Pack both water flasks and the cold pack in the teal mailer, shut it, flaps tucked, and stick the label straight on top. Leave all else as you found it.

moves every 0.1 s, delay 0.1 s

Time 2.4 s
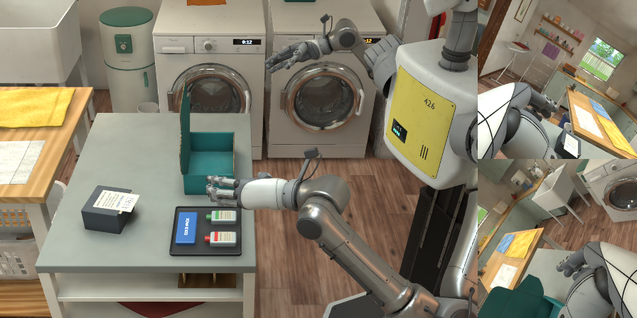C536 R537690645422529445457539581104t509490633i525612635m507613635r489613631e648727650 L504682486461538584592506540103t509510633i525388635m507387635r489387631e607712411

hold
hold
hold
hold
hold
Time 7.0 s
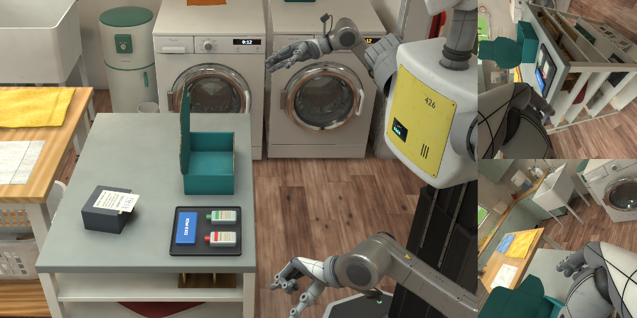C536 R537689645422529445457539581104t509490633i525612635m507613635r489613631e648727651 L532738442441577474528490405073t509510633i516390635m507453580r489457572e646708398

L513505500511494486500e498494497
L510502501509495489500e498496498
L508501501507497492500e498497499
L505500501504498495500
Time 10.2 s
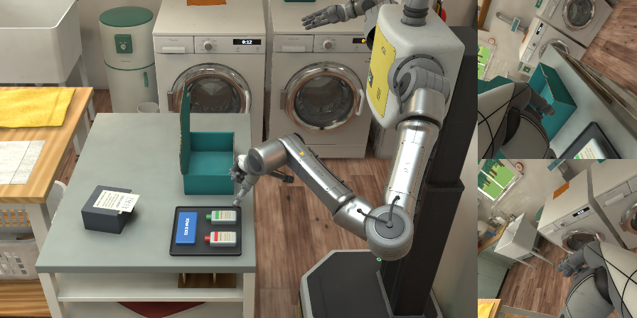C536 R571689735408529475487539591104t509490633i525612635m507613635r489613631e677727703 L505741545459591499502500400073t509510633i516390635m507453580r489457572e589706466

hold
hold
hold
hold
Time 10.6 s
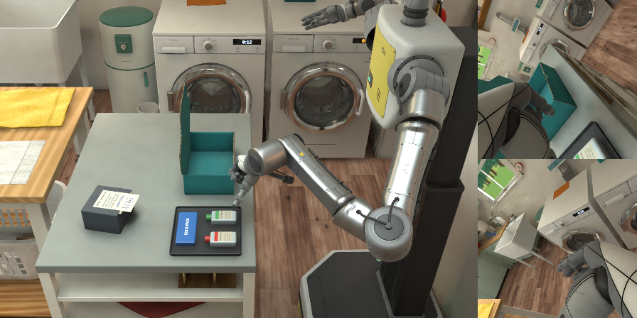C536 R571690736408529475487539591104t509490633i525612635m507613635r489613631e677727703 L505741546459591499502500400073t509510633i516390635m507453580r489457572e589706466

hold
hold
hold
R500499500499500501500
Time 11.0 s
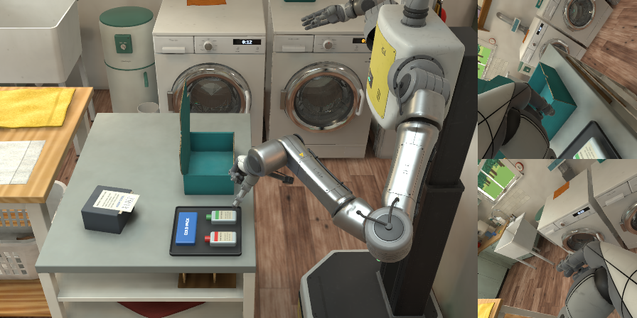C536 R571689736408529475487539591104t509490633i525612635m507613635r489613631e677727703 L505741545459591499502500400073t509510633i516390635m507453580r489457572e589706466

R496498496496498503500e498501501
R490497491491496506500e497501503
R484494486485493509500e494502505
R479491480479490512500e491502508
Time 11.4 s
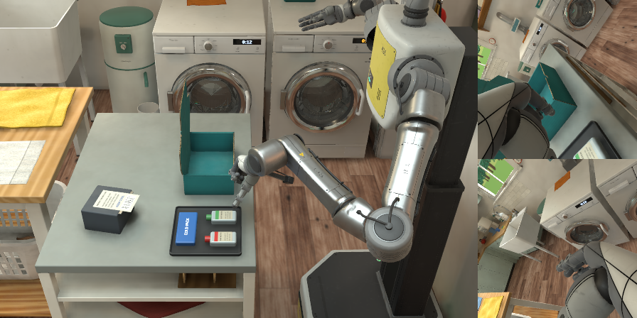C536 R566688732408518466478549584104t509490633i525612635m507613635r489613631e675728705 L505741545459591499502500400073t509510633i516390635m507453580r489457572e589706466

R475487473474487513500e488503512
R472483465471483513500e484502517
R471478457468478511500e479500522
R473475450465474508500e475499526
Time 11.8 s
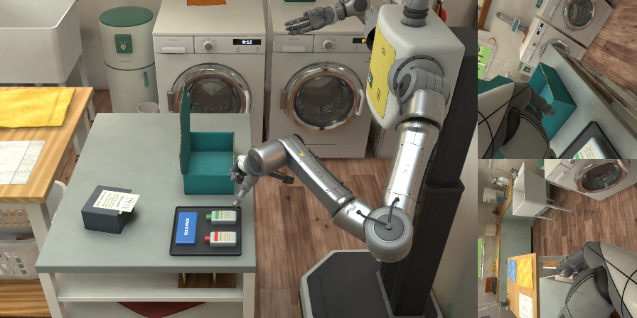C536 R554679716419483444451573548104t509490633i525612635m507613635r489613631e668728712 L505741545459591499502500400073t509510633i516390635m507453580r489457572e589706466

R477472450461472505500e472497528
R480470453457471501500e470495529
R481470459454470495500e467492530
R479473466452469488500e464490531
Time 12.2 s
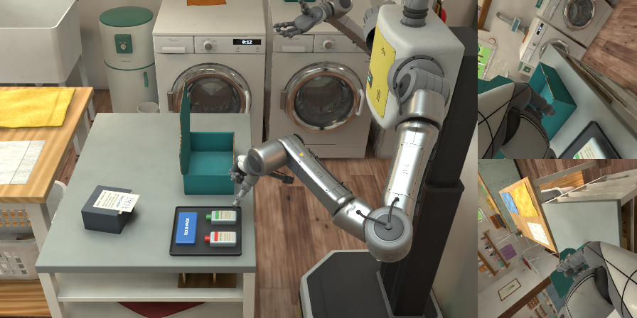C536 R546665695444444439446580475104t509490633i525612635m506613635r489613631e656726724 L505741545459591499502500400073t509510633i516390635m507453580r489457572e589706466

R474479474452470481500e463487530
R468488481452471473500e463485529
R460497486453474466500e464482528
R453505491455478461500e464480526
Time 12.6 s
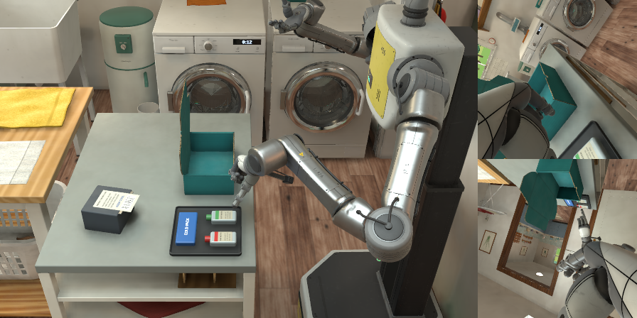C536 R531659687439430463498548412104t509490633i525612635m506613635r489613631e640719737 L505741545459591499502500400073t509510633i516390635m507453580r489457572e589706466

R446510497457484457500e466478523
R442514502460492455500e468478520
R442519505464499453500e471478517
R449525505469503453500e474480514
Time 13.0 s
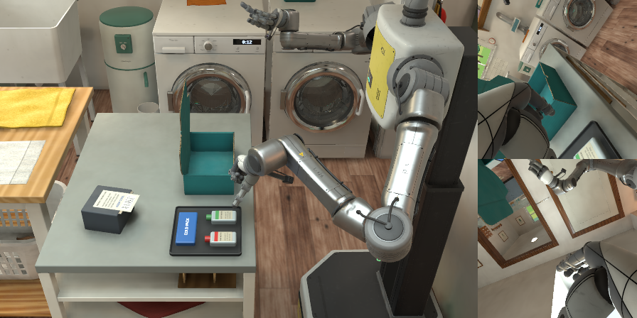C536 R505666688407466485523481405104t509490633i525612635m506613635r489613631e625710745 L505741545459591499502500400073t509510633i516390635m507453580r489457572e589706466

R459531501474504454500e477481512
R471537496479505455500
R481542492483504456500
R492545489486504458500e482483508
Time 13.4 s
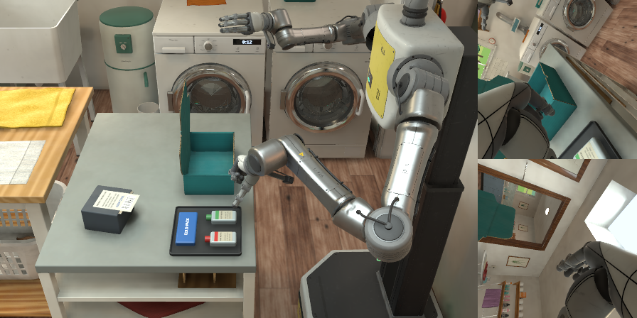C536 R490685687404528491491445417104t509490633i525612635m506613635r489613631e616702750 L505741545459591499502500400073t509510633i516390635m507453580r489457572e589706466

R501546488489503461500e484486506
R509544486492502464500e486485506
R514538488495502467500e487484506
R518532489497502471500e488485505
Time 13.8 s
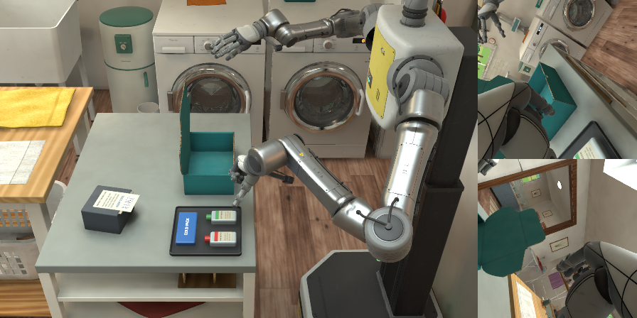C536 R493706682432572489459449425104t509490633i525612635m506613635r489613631e611697752 L505741545459591499502500400073t509510633i516390635m507453580r489457572e589706466

R518526491498502476500e490487504
R516520494499501481500e491489503
R513514496500500486500e493492503
R509508497500500492500e496495502
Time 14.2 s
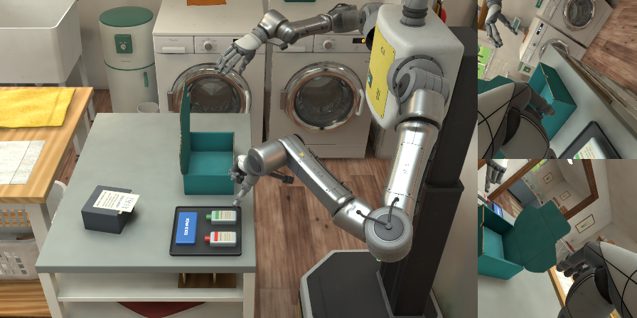C536 R501717679455589489444463426104t509490633i525612635m506613635r489613631e608693753 L505741545459591499502500400073t509510633i516390635m507453580r489457572e589706466

R505502498500500496500
hold
R501499500500500500500
hold
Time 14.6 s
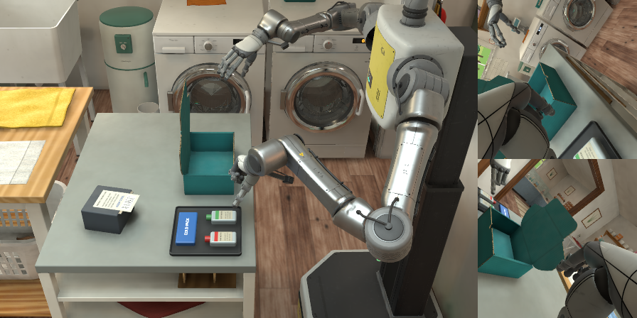C536 R502718679458590489443464426104t509490633i525612635m506613635r489613631e607692754 L505741545459591499502500400073t509510633i516390635m507453580r489457572e589706466

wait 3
R502498499
hold
hold
Rt500501500i500499500m500499500r500499500 L498506499t500497501i500501500
Rt501504501i500496501m500496500r500496500 L494513499t501494501i500504501
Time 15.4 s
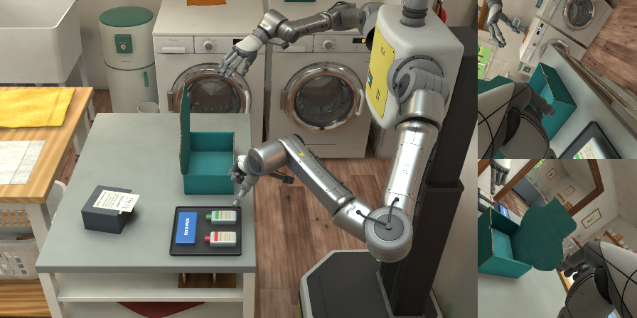C536 R502717679458590489443464426104t509490633i525612635m506613635r489613631e607692754 L505741545459591499502500400072t509510633i516390635m507453580r489457572e589707466

R501499500t501507500i500493500m500492500r500492500 L493516499500501500500t502491500i500507500
Rt501509500i500491500m500490500r500490500 L493515499t502490500i500507499
Rt502510500i500490500m500489500r500490500 L493515499t502490500i500506499
Rt502510500i500490500m500489500r500490500 L493515499t501494500i500507499
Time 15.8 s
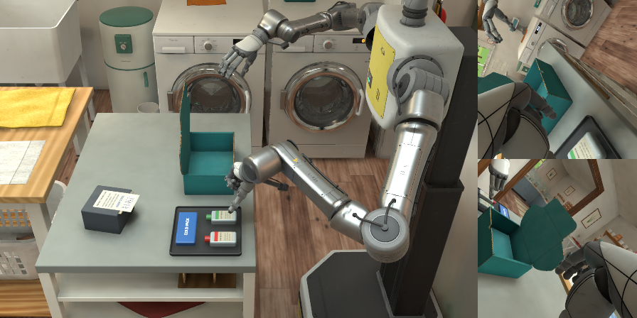C536 R502717679458590489443464426088t510499634i525603635m506603635r489604631e608692754 L501748545459591500501500400056t510499634i516400636m507453580r489457572e588709468

Rt502510500i500490500m500489500r500489500 L493515499t501495500
Rt502511500i500489500m500489500r500489500 L494515499500501500500t501496500i500505500
Rt502511500i500489500m500489500r500489500 L495516499t500496500i500504500
Rt502511500i500489500m500489500r500489500 L495517499t500489500i500511500m500500498r500500497
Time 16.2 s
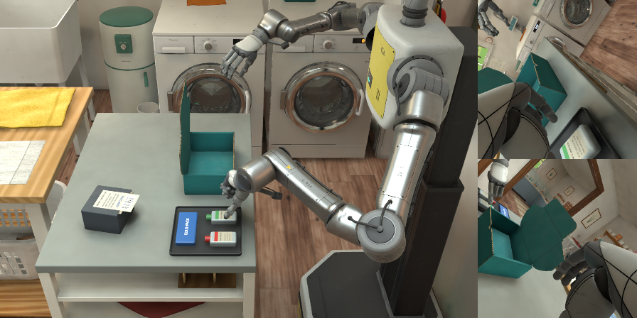C536 R502717679458590489443464426062t512512634i525590636m506589635r489590631e608692754 L498755545460592500500500400046t512493634i516407635m507453580r489457572e587712470

Rt502510500i500489500m500489500r500489500 L496517499t500501500i500501500m500500501r500500499
Rt501509501i500495500m500495500r500494500 L497514500t500501500i500501500m500500501r500500501
Rt501507501i500495500m500495500r500495500 L499510500t500501500i500501500m500500501r500500502
Rt500502500i500496500m500496500r500496500 L500506500t501494500i500507500
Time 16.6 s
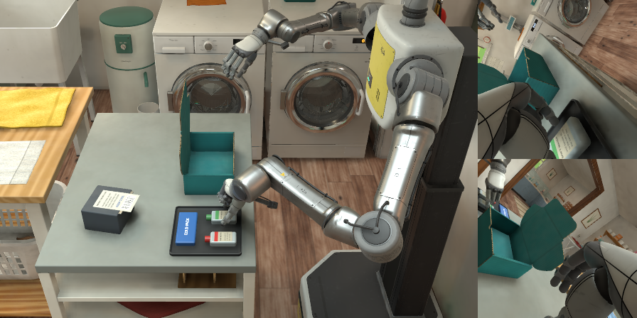C536 R502717679458590489443464426039t514524634i525578636m506578635r489579631e608692754 L496762545460592500500500400042t512490634i516411635m507453580r489457571e586715472

Ri500498500m500499500 Lt502490500i500510500
Rt500506498i500496499m500498499 Lt502490500i500511500
Rt500501500i500499500m500499500 Lt501492500i500505500
Rt500502500i500498500 Lt501498500i500505500
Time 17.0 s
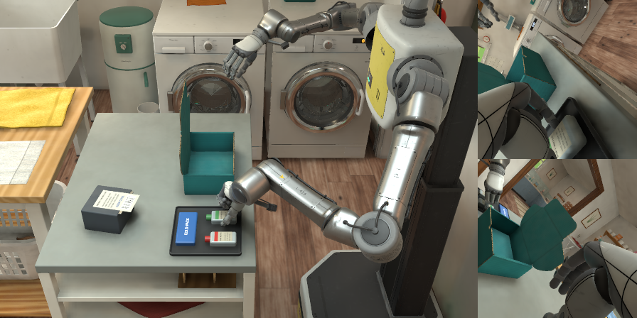C536 R502717679458590489443464426031t515528633i525574635m506575635r489575631e608692754 L496763545460592500500500400027t513481634i516421635m507453580r489456572e586715473

Rt500505499i500496499m500498500 Lt500492499i501512498m500500499r500500499
Rt500499500i500501500m501500500 L501500499t501478495i503526493m500500496r500500497
Rm500501500 Lt503466490i505535487
Rm500501500 Lt503466490m500500497r500500497
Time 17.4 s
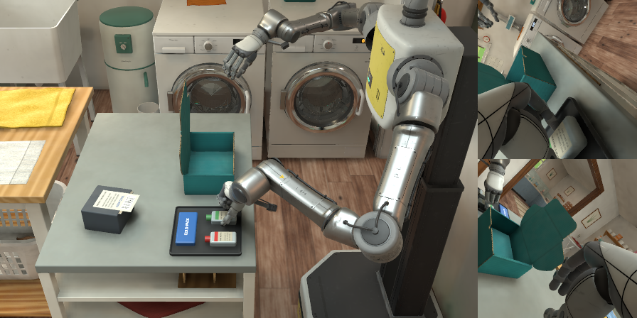C536 R502717679458590489443464426030t515528634i525574635m507574635r489575631e608692754 L496763544460591500500500400025t514480634i517424635m507453577r489456569e587715473

L501497500t504464488i505536486m500500497r500500497
L500486503t503465489m500500497r500500497
L499473507t503466490i504535487m500500497r500500497
L496467514t503469491i506532489m500500497r500499497
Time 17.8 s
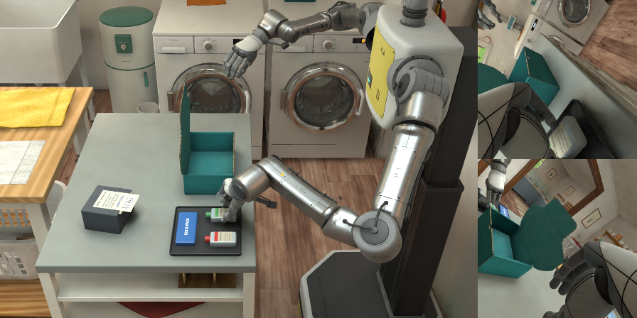C536 R502717679458590489443464426032t515527634i525575635m507575635r489575631e608692754 L495758546460591500500500400025t514480634i515424635m507453573r489456566e585713472

L493465522t502472493i505529491m500500497r500499497
L489465529t502475494i504526493m500500497r500499497
L486467535t502476495i501524493m500500497r500499497e467501522
L488473539t501478495i502523493m500499498
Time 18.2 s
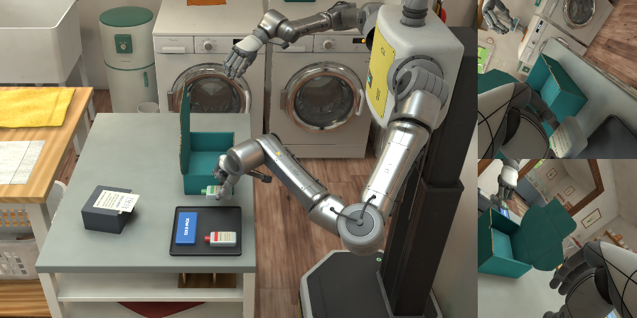C536 R502717679458590489443464426032t515527634i525575635m507575635r489575631e608692754 L490743558460591500500500400025t514480634i517424636m507453570r489455562e573712478

L491479543t501480496i502521494m500499498r500499499
L496487547500499501500t502480496i503520495m500499499r500499499
L499493550t501479496i503521495
L501498551t502477495i504522494
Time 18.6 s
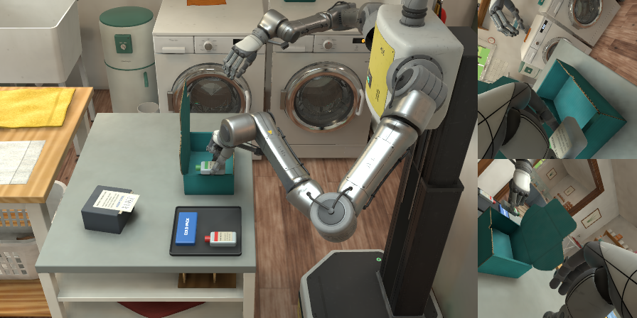C536 R502717679458590489443464426032t515527634i525575635m507575635r489575631e608692754 L487737578459591499501500400026t513480634i516424636m507452568r489454560e560714491

L501502551t502476494i503523493
L502505551t502476495
L502507552t502476495
L503508551t502475494i504524493e488512544
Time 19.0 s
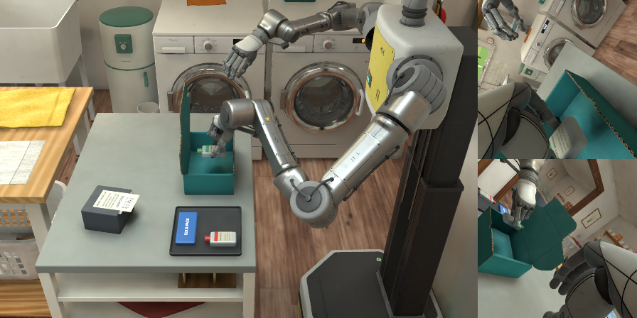C536 R502717679458590489443464426032t515527634i525575635m507575635r489575631e608692754 L486740601460591499501499400026t513480634i516424635m507452568r489454560e552718508

L503508547t502475494i504524493e491511542
L503505529t502475494i503524493
Lt502474494i502525492
Lt502474494
